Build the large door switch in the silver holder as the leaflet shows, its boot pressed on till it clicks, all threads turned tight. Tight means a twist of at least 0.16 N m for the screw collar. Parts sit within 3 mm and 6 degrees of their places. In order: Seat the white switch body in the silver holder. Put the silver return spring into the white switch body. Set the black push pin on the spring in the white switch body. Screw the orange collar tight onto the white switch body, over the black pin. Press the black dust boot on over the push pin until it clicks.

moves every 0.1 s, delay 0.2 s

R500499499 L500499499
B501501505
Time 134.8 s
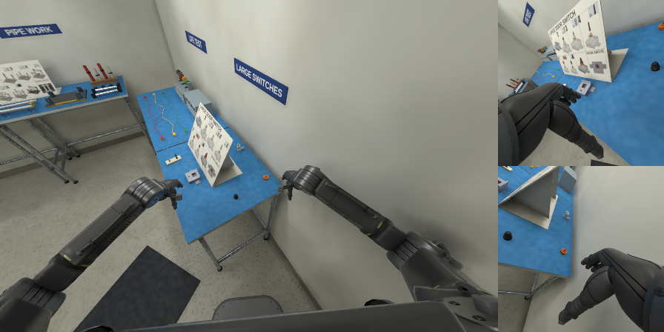C548 R539642347500600500493500600081t513490603i518589604m503590605r489590602l476588586e597605272 L428645338500600500508500400081t513510603i518411604m503411605r489410602l476412586e393604249 E496548

B504503517
B508506533
R498500500 B511509548
B514512560
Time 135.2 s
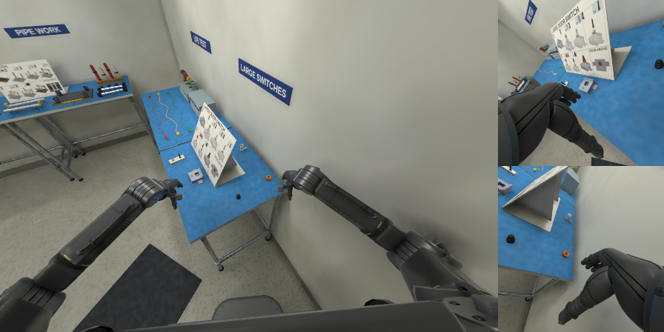C548 R539642347500600500493500600081t513490603i518589604m503590605r489590602l476588586e597605271 L428644339500600500508500400081t513510603i518411604m503411605r489410602l476412586e392604251 E496548

B515513567
B516513569
B515513567
B513512560
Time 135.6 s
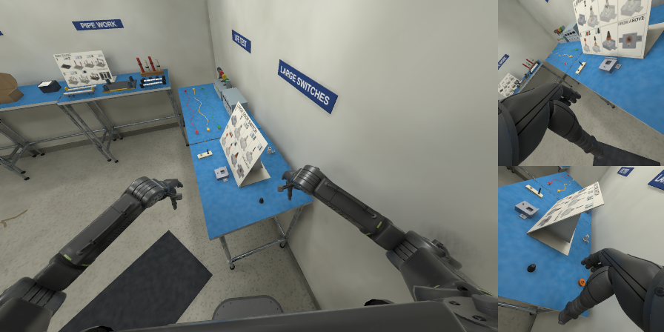C548 R539642347500600500493500600081t513490603i518589604m503590605r489590602l476588586e599605269 L428645338500600500508500400081t513510603i518411604m503411605r489410602l476412586e394604251 E496548

B511509549
B508506535
B504503518
B502501509
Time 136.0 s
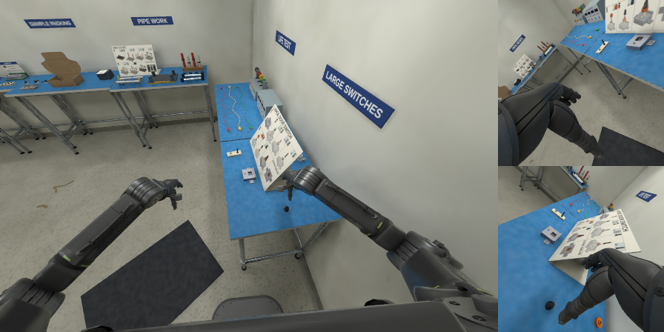C548 R539642347500600500493500600081t513490603i518589604m503590605r489590602l476588586e599605270 L429645338500600500507500400081t513510603i518411604m503411605r489410602l476412586e394604250 E496548

B504498514
B508496529
B512494543
B516493555
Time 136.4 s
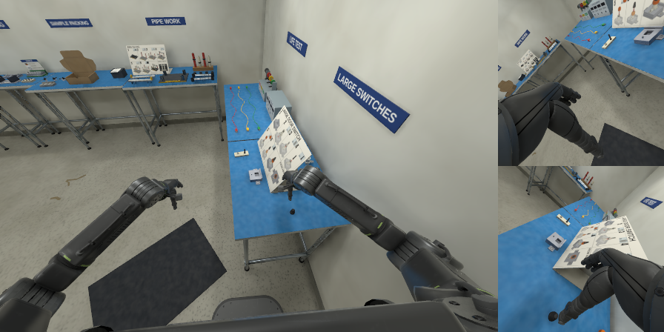C548 R539642347500600500493500600081t513490603i518589604m503590605r489590602l476588586e597605272 L428644339500600500507500400081t513510603i518411604m503411605r489410602l476412586e393604251 E496548

B519492564
L500500499 B521492570
B521492573
B520492573
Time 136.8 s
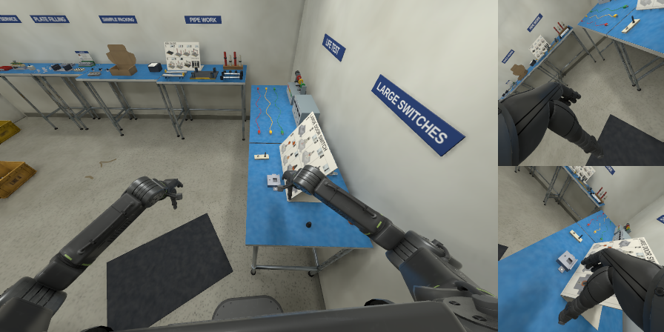C548 R539642347500600500493500600081t513490603i518589604m503590605r489590602l476588586e597605269 L428645339500600500507500400081t513510603i518411604m503411605r489410602l476412586e393604251 E496548

B519492569
B518492562
B515493553
B512495542
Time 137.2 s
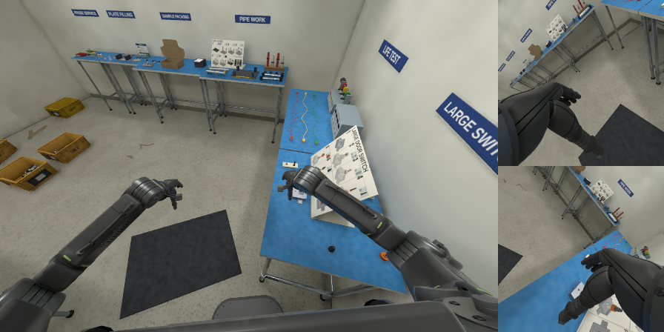C548 R539642347500600500493500600081t513490603i518589604m503590605r489590602l476588586e598605269 L428645338500600500508500400081t513510603i518411604m503411605r489410602l476412586e393604250 E496548

B508497528
B504498513
hold
hold
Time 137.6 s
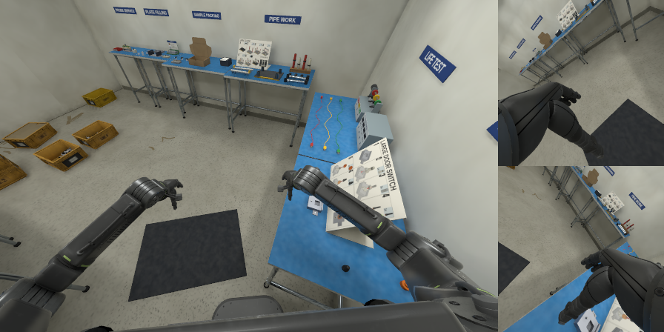C548 R539642347500600500493500600081t513490603i518589604m503590605r489590602l476588586e597605271 L428645338500600500507500400081t513510603i518411604m503411605r489410602l476412586e393604248 E496548

hold
hold
hold
hold
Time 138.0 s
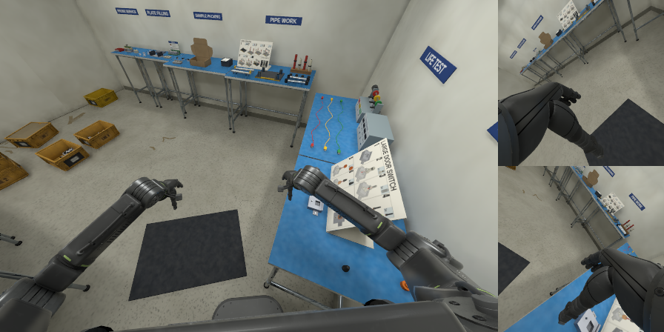C548 R539642347500600500493500600081t513490603i518589604m503590605r489590602l476588586e597605273 L428645338500600500507500400081t513510603i518411604m503411605r489410602l476412586e393604249 E496548

hold
hold
E499500
E486497
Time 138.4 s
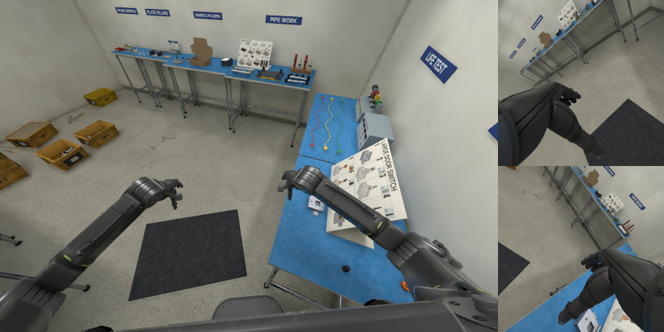C548 R539642347500600500493500600081t513490603i518589604m503590605r489590602l476588586e597605272 L429645338500600500507500400081t513510603i518411604m503411605r489410602l476412586e393604249 E496548

E458490
E425482
E400476
E393475
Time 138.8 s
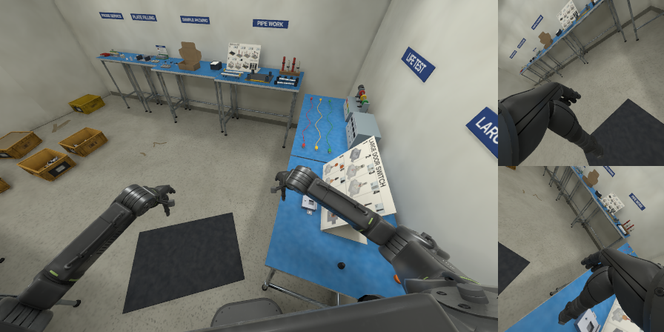C547 R528643350500600500483500599081t513490603i518589604m503590605r489590602l476588586e592606281 L419645331500600500517500401081t513510603i518411604m503411605r489410602l476412586e391604239 E490547

E407479
E438486
hold
hold
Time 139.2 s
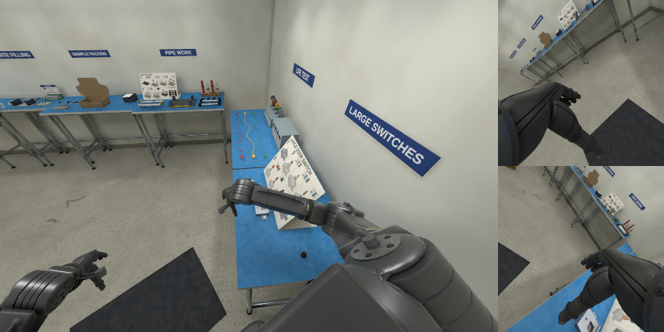C541 R476645350500600500444500583081t513490603i518589604m503590605r489590602l476588586e563608313 L384647287500600500556500417081t513510603i518411604m503411605r489410602l476412586e397606192 E466541

hold
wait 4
Rr500499500
Ri501500500r500485501l500495502
Ri502500500m501500500r500459492l503472506
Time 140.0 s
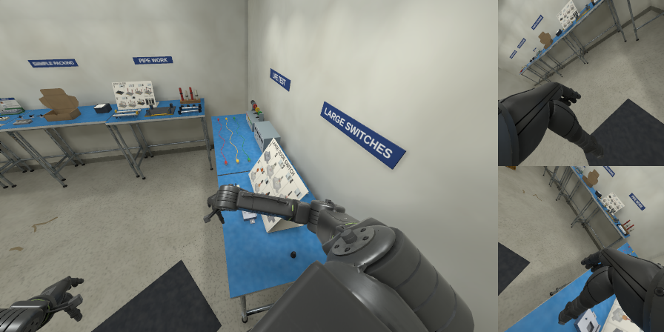C540 R467645347500600500438500579081t513490603i518589604m503590605r489590602l476588586e557608318 L380648279500600500562500421081t513510603i518411604m503411605r489410602l476412586e400607185 E462540

Rm502500500r502447467l506450491
Rr502462457l506452467
Rr502484463l502472461
Rl501494473
